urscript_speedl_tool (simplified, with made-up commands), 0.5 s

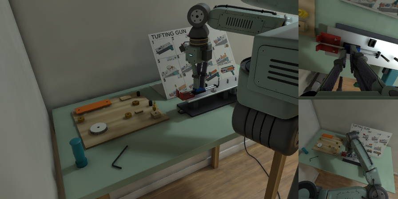R 156 345 769, 0 100 0, 77 0 63, 8. Base. Camera 457, -4 46 89, 100 9 0

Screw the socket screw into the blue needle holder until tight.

speedl(in_tool([0.006, -0.011, 0.000, -0.01, 0.00, 2.02]), a=5)
rq_move(255)
set_base([0.000, 0.000, 0.000])
